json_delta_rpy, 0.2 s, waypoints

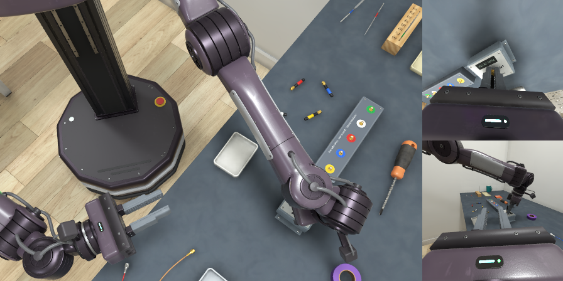R 555 169 195, -25 97 0, 96 25 12, 24. L 589 469 52, -28 -1 -96, 4 -100 0, 7. Camera 736 222 869, -38 9 -92, 22 98 0

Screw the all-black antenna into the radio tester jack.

{"right": {"position": {"x": -0.8, "y": -0.5, "z": 0.7}, "rotation": {"roll": -0.2, "pitch": -0.1, "yaw": -0.3}}, "left": {"position": {"x": -4.4, "y": -9.1, "z": 0.8}, "rotation": {"roll": -0.3, "pitch": -0.4, "yaw": -46.9}, "grip": 0.00}}
